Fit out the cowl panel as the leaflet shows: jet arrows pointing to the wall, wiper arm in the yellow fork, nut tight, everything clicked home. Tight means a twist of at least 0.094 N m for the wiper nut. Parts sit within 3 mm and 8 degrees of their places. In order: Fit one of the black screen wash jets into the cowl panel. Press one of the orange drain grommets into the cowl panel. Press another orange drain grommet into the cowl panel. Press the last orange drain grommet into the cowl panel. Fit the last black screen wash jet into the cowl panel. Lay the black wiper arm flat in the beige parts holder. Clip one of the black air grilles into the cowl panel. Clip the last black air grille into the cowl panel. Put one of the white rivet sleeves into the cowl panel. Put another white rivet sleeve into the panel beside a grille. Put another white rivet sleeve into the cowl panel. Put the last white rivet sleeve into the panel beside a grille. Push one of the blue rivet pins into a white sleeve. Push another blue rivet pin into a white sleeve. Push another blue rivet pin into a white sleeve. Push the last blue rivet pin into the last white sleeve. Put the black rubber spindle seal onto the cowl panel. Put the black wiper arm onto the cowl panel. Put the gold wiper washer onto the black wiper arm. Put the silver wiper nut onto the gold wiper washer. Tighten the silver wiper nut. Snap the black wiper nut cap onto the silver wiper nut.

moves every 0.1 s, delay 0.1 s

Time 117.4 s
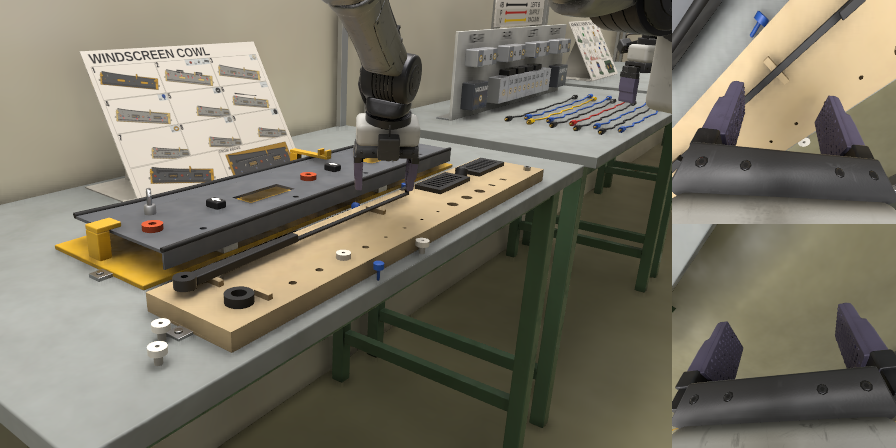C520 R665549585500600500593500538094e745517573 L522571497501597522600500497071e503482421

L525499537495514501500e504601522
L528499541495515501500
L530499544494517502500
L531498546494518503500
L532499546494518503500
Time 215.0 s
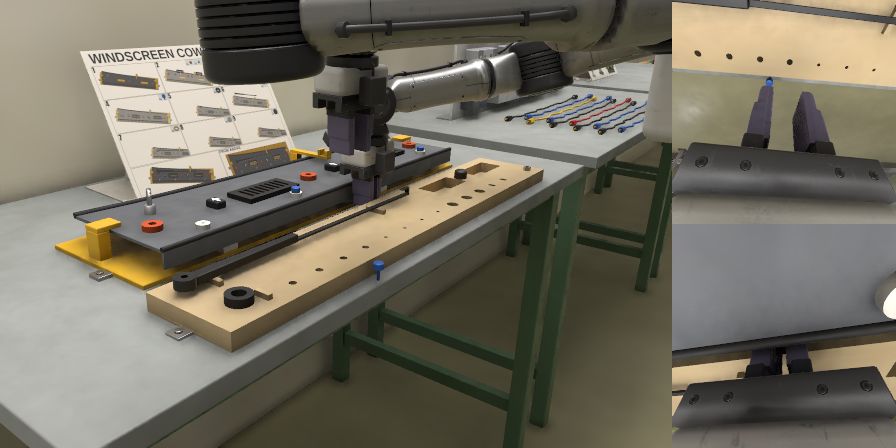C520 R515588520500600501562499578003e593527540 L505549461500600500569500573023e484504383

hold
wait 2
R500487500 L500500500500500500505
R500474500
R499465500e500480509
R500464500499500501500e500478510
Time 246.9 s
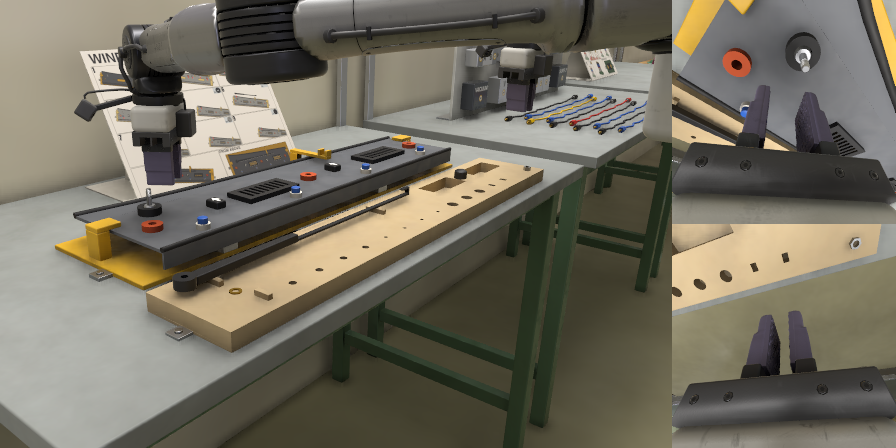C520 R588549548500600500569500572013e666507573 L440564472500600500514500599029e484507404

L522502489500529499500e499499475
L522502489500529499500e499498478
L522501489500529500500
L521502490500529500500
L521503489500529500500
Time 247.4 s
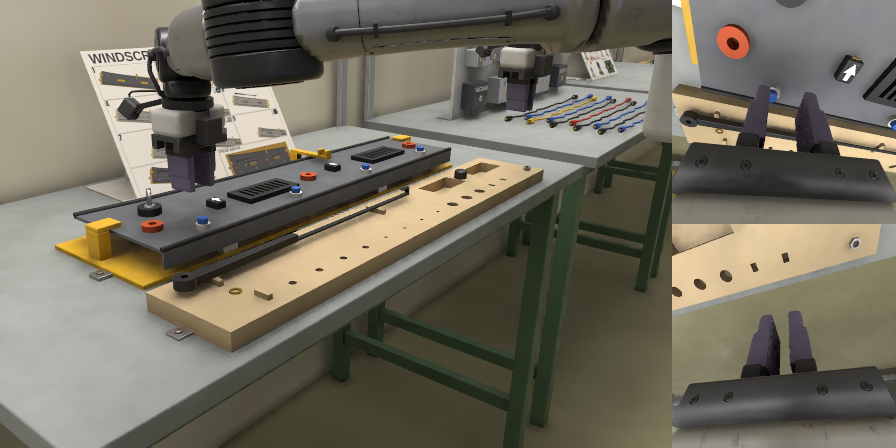C520 R588549548500600500569500572013e666507573 L451565466500600500563500578029e483506392

L521502489500528499500
L522502489500528499500
L522502490500529500500
L522502490500529500500
L522502489500529500500e501496487
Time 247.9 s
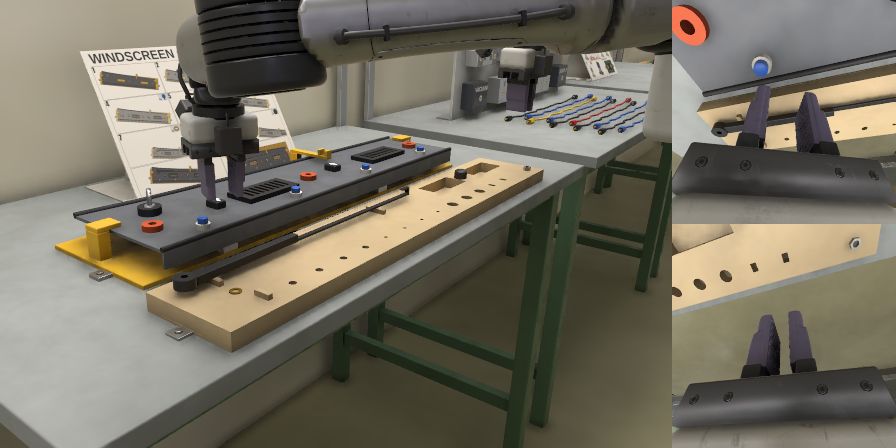C520 R588549548500600500569500572013e666507573 L462566461500600500591500541029e484507385

L521502489500529499500
L521502490500529499500
L520503490500529500500
L519503491500529500500
L517503491500529500500
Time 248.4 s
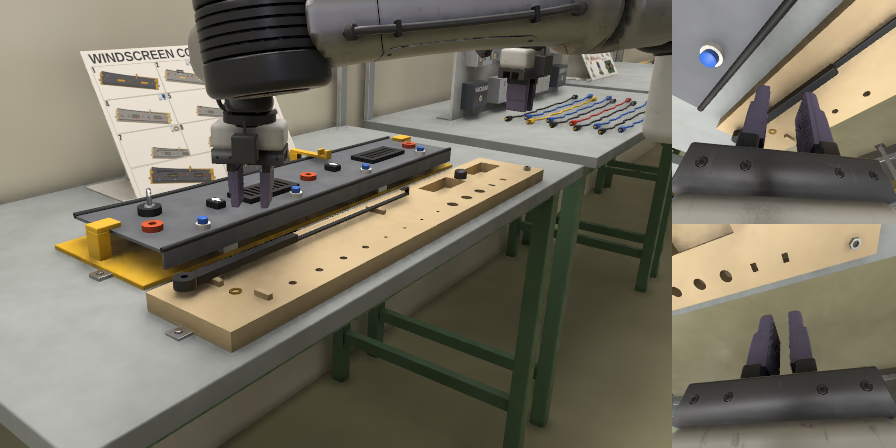C520 R588549548500600500569500572013e666507573 L473567456500600500599500489029e485506377

L515503493500528500500
L513504494500528500500
L510504495500525499500
L507504497500520499500e500497499
L503503499500512500500
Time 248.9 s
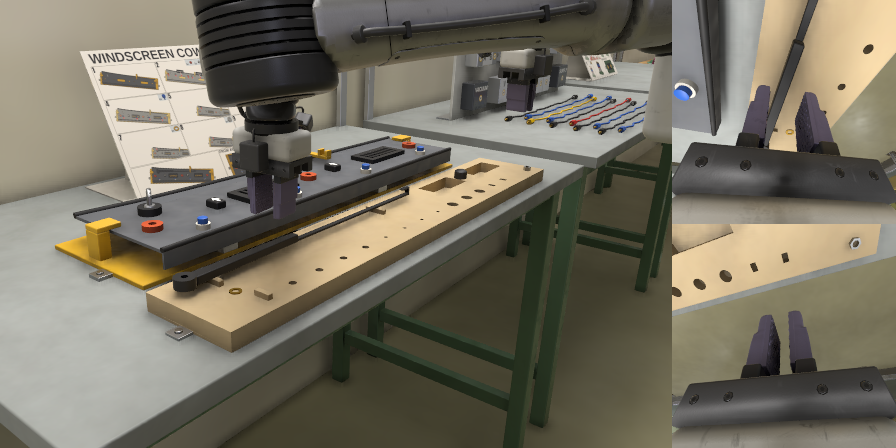C520 R588549548500600500569500572013e666508573 L480570452500600500581500441029e486506373

L501501500
hold
hold
L500509500
L499517500
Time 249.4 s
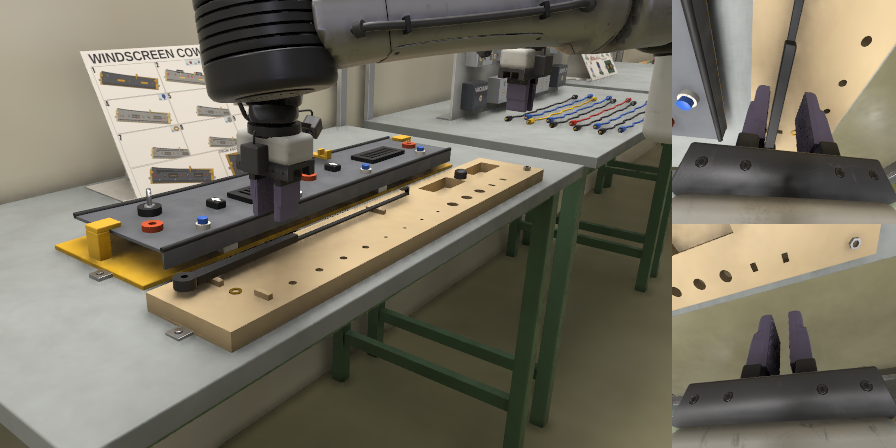C520 R588549548500600500569500572013e666508573 L480571452500600500578500438029e486506373

L500523500
L500523500
L500520500
L499514500
L499508500
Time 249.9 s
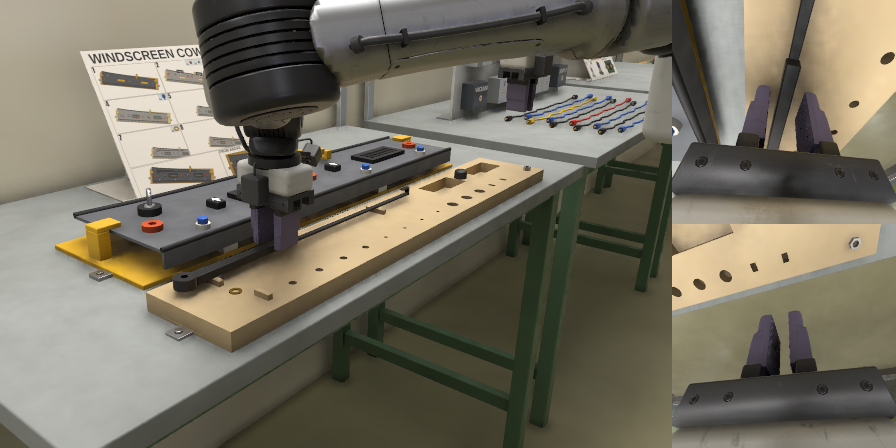C520 R588549548500600500569500572013e665508573 L480581452500600500578500438029e486510374

hold
hold
L500499500500500500471
hold
L500500500
hold
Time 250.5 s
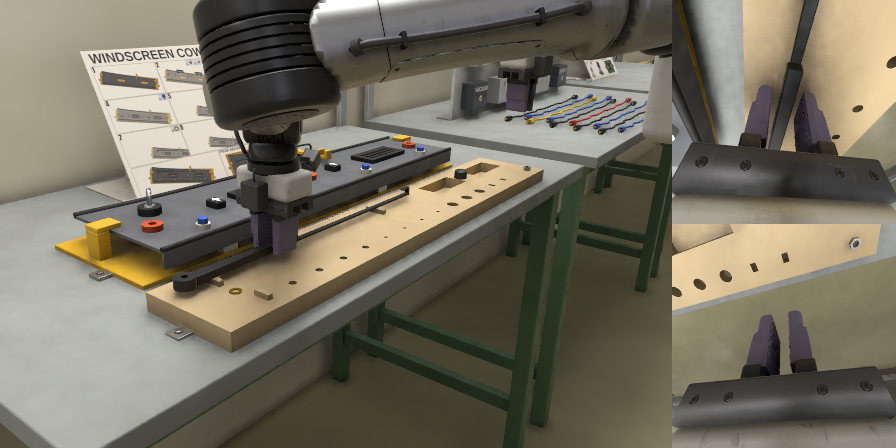C520 R588549548500600500569500572013e665508573 L480582452500600500578500438021e486511375

hold
hold
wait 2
L500488500
L499476502
L493472515
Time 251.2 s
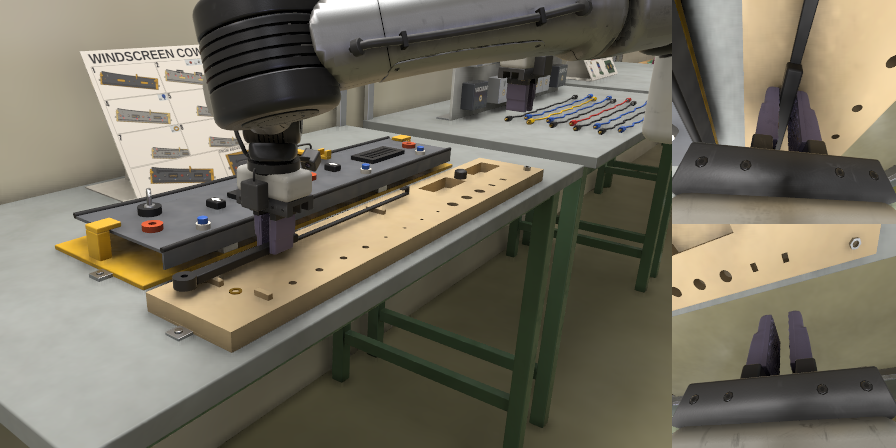C520 R588549548500600500569500572013e666508573 L480579452500600500578500438013e486509374

L486476529
L480483543e493496540
L477489550e494497549
L476493552e497500553
L476494551e500500555
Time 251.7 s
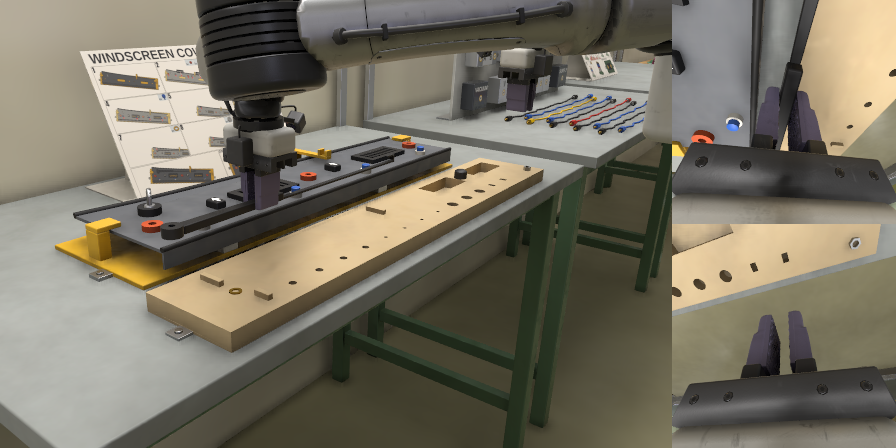C520 R588549548500600500569500572013e665508573 L471570471501600500578499438013e483508394

L476493552
L476494552
L477494550
L478495547
L482496539
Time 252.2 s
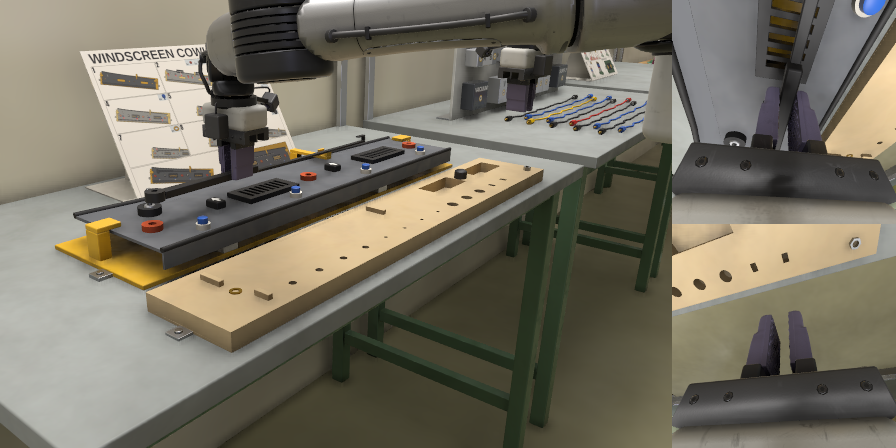C520 R588549548500600500569500572013e665507573 L460567495501600500578499438013e486508419

L486497530
L492498516
hold
hold
hold
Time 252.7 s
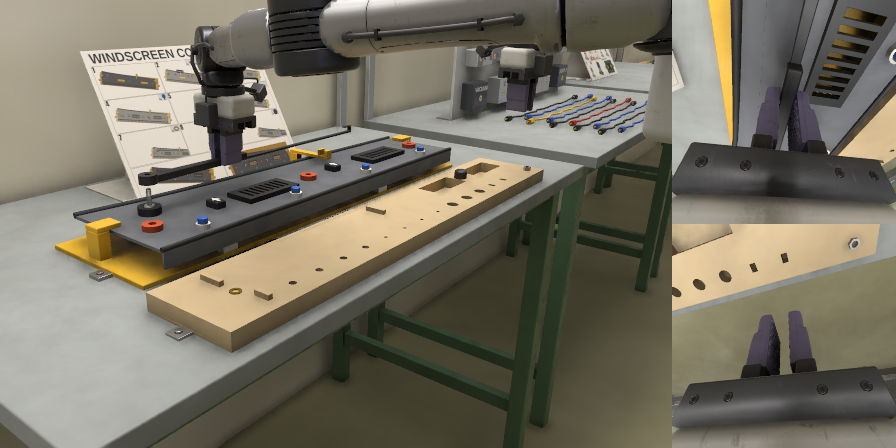C520 R588549548500600500569500572013e665507573 L455566508500600500578500438013e493509436

hold
hold
L499502500
L499504500
L500506501
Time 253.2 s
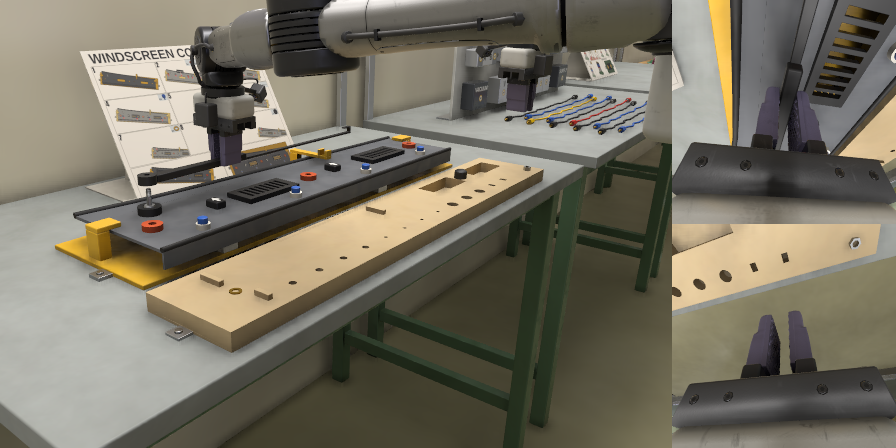C520 R588549548500600500569500572013e666507573 L454567507500600500578500438013e493509437

L500506501
L500506500
L500506500
L500506500
L500505500
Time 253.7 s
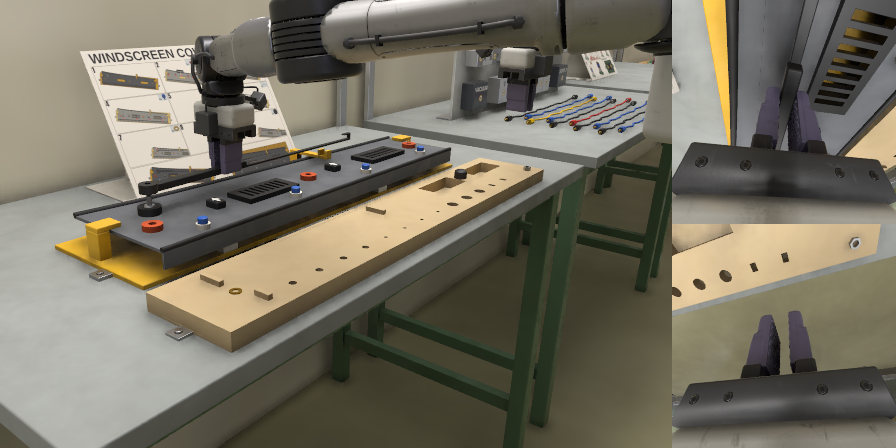C520 R588549548500600500569500572013e666507573 L454570507500600500578500438013e494511437

L499503500
hold
hold
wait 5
L499502499
L499505499
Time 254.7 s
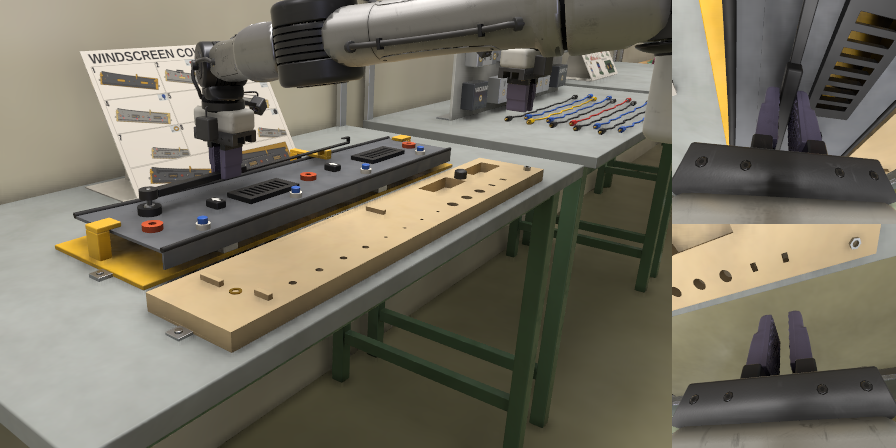C520 R588549548500600500569500572013e666507573 L454572507500600500578500438013e494512438

L500507500
L500506500
L499503500
hold
hold
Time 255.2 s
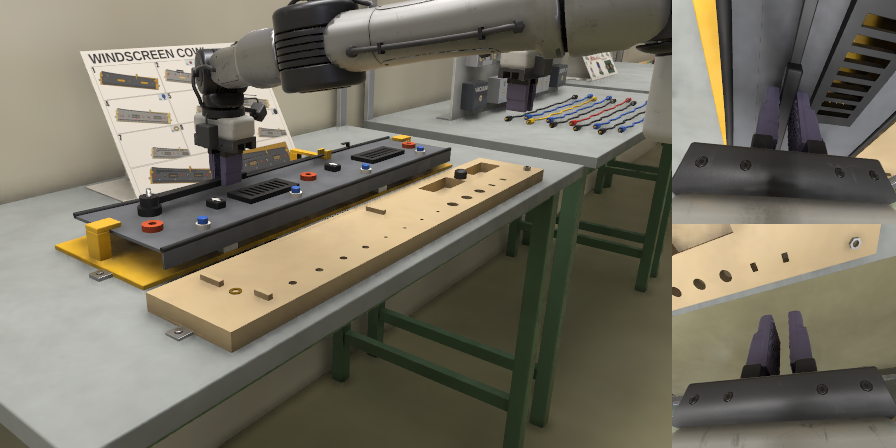C520 R588549548500600500569500572013e665507573 L454575507500600500578500438013e495513438

L500500500
L500501500500500500515
L500501500500500500510
hold
hold
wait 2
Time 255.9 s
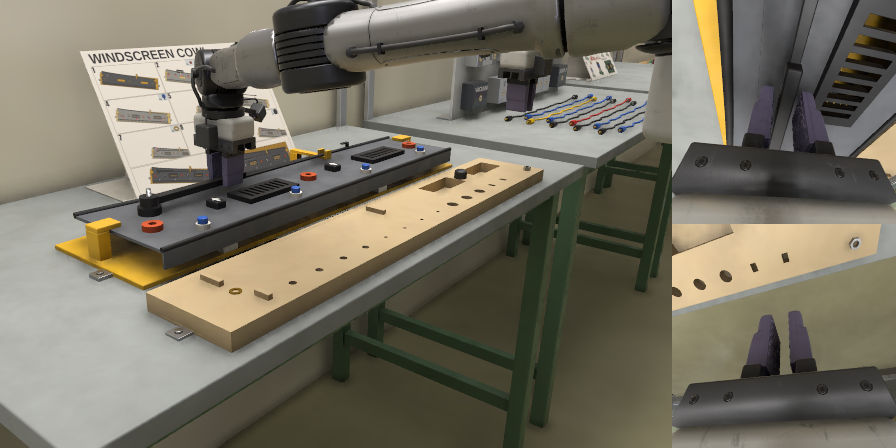C520 R588549548500600500569500572013e665508573 L454575507500600500579500438023e495514438

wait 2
L500492500
L500485497500499500508e494488493
L502481483500492500500
L505484466500484500500
L509491451500477500500
